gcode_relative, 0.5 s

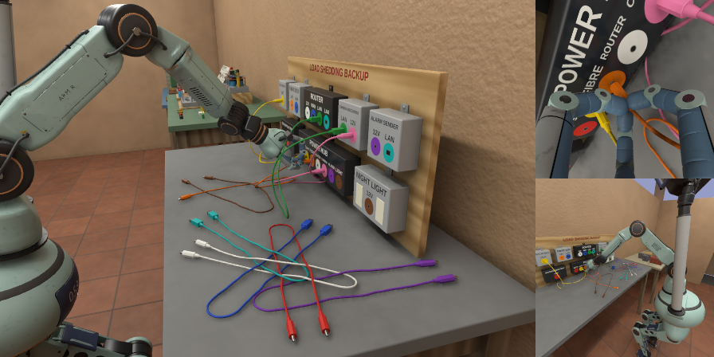R 668 219 72, 80 0 -60, -60 0 -80, 2, tips 0 -5 129, 10 5 133, -9 6 132. Base. Camera 315 -790 424, 22 91 -35, 97 -25 -4

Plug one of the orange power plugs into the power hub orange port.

G91 G1 X8.6 Y-0.2 Z0.1 A0.0 B0.0 C0.0 S0.0
